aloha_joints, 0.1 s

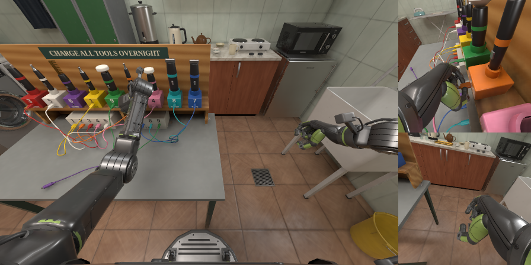R joints -9 127 -23 119 50 0 103, 439 -374 166, 16 43 -89, 96 -26 4, 16, tips 17 25 107, 17 69 108, 7 43 74, -10 40 66, -21 39 59. L joints 56 6 -10 65 -32 -97 100, 675 337 152, 50 9 -86, 12 -99 -3, 1, tips 17 -36 107, 18 -62 108, 7 -43 66, -10 -41 58, -21 -40 53. Torso joints 386. Base. Head 0 46. Camera 103 -2 556, 69 0 -72, 0 -100 0
[0.973, 0.103, -0.180, 1.135, -0.552, -1.693, 1.739, 0.01, 0.017, -0.036, 0.107, 0.018, -0.062, 0.108, 0.007, -0.043, 0.066, -0.010, -0.041, 0.058, -0.021, -0.040, 0.053, -0.150, 2.217, -0.410, 2.079, 0.869, 0.004, 1.795, 0.17, 0.017, 0.025, 0.107, 0.017, 0.069, 0.108, 0.007, 0.043, 0.074, -0.010, 0.040, 0.066, -0.021, 0.039, 0.059, 0.386, 0.000, 0.000, 0.000, 0.000, 0.801]

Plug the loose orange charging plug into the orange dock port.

[0.969, 0.109, -0.178, 1.139, -0.533, -1.667, 1.712, 0.00, 0.022, -0.064, 0.084, 0.025, -0.034, 0.085, 0.007, -0.043, 0.065, -0.010, -0.041, 0.057, -0.021, -0.040, 0.052, -0.155, 2.218, -0.407, 2.077, 0.870, 0.005, 1.796, 0.17, 0.016, 0.025, 0.106, 0.017, 0.070, 0.108, 0.007, 0.043, 0.074, -0.010, 0.040, 0.066, -0.021, 0.040, 0.059, 0.386, 0.000, 0.000, 0.001, -0.002, 0.800]
